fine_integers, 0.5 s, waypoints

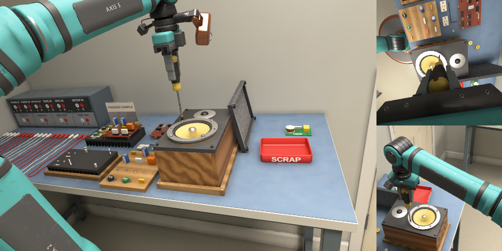R 444 -106 306, 0 0 -100, 100 3 0, 32. Camera -232 -413 476, 84 36 -42, 33 -93 -15
44438,-10581,30638,-21858,-22508,18,3232

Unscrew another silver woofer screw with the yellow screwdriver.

44339,-10563,30449,-3192,-31177,-8,2260
